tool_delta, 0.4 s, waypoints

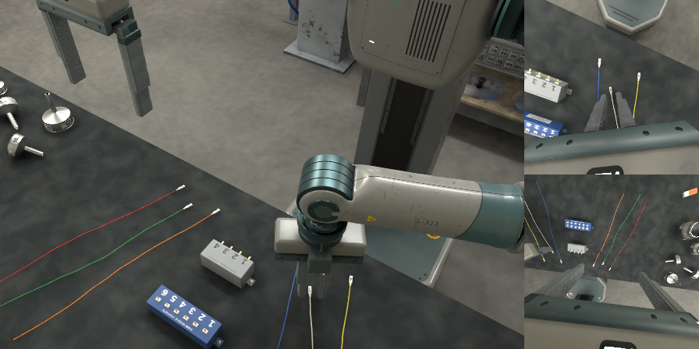R -226 419 557, 0 100 0, -83 0 55, 128. L 83 712 393, 0 100 0, 100 0 -5, 22. Camera 1566, 0 74 68, 100 0 0

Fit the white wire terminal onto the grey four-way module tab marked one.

R500500500500500500500 L500501524500500501500
